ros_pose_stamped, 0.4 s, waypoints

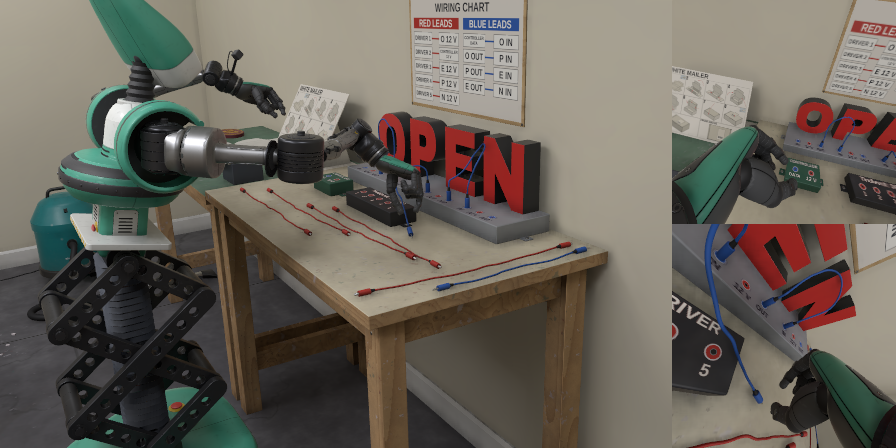R 623 -290 67, -13 -41 -90, 92 -39 4, 11, tips 15 28 124, 16 66 125, 6 43 74, -10 40 66, -22 39 59. L 526 267 249, 34 -61 -72, -89 -46 -3, 11, tips 15 -28 125, 15 -66 126, 7 -43 74, -10 -40 66, -21 -39 59. Base. Camera -256 -1699 578, 41 86 -31, 89 -45 -6
right_pose: {position: {x: 0.6233, y: -0.2900, z: 0.0675}, orientation: {x: 0.816, y: 0.533, z: -0.173, w: 0.139}}
right_gripper: {position: 0.0113}
right_thumb: {thumb_x: 0.0151, thumb_y: 0.0281, thumb_z: 0.1243}
right_index: {index_x: 0.0156, index_y: 0.0656, index_z: 0.1250}
right_middle: {middle_x: 0.0059, middle_y: 0.0432, middle_z: 0.0740}
right_ring: {ring_x: -0.0101, ring_y: 0.0401, ring_z: 0.0658}
right_little: {little_x: -0.0216, little_y: 0.0392, little_z: 0.0595}
left_pose: {position: {x: 0.5256, y: 0.2666, z: 0.2490}, orientation: {x: 0.791, y: -0.485, z: 0.326, w: 0.183}}
left_gripper: {position: 0.0113}
left_thumb: {thumb_x: 0.0152, thumb_y: -0.0283, thumb_z: 0.1247}
left_index: {index_x: 0.0149, index_y: -0.0658, index_z: 0.1257}
left_middle: {middle_x: 0.0065, middle_y: -0.0433, middle_z: 0.0743}
left_ring: {ring_x: -0.0099, ring_y: -0.0399, ring_z: 0.0660}
left_little: {little_x: -0.0211, little_y: -0.0394, little_z: 0.0593}
base: {forward: 0.0000, left: 0.0000, turn_left: 0.000}

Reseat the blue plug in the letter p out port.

right_pose: {position: {x: 0.6238, y: -0.2892, z: 0.0586}, orientation: {x: 0.815, y: 0.535, z: -0.175, w: 0.140}}
right_gripper: {position: 0.0117}
right_thumb: {thumb_x: 0.0150, thumb_y: 0.0282, thumb_z: 0.1241}
right_index: {index_x: 0.0154, index_y: 0.0653, index_z: 0.1250}
right_middle: {middle_x: 0.0057, middle_y: 0.0432, middle_z: 0.0744}
right_ring: {ring_x: -0.0102, ring_y: 0.0401, ring_z: 0.0658}
right_little: {little_x: -0.0213, little_y: 0.0392, little_z: 0.0596}
left_pose: {position: {x: 0.5237, y: 0.2745, z: 0.2521}, orientation: {x: 0.797, y: -0.467, z: 0.330, w: 0.194}}
left_gripper: {position: 0.0111}
left_thumb: {thumb_x: 0.0153, thumb_y: -0.0277, thumb_z: 0.1246}
left_index: {index_x: 0.0148, index_y: -0.0661, index_z: 0.1255}
left_middle: {middle_x: 0.0063, middle_y: -0.0434, middle_z: 0.0742}
left_ring: {ring_x: -0.0099, ring_y: -0.0402, ring_z: 0.0658}
left_little: {little_x: -0.0209, little_y: -0.0394, little_z: 0.0593}
base: {forward: 0.0000, left: 0.0002, turn_left: 0.000}
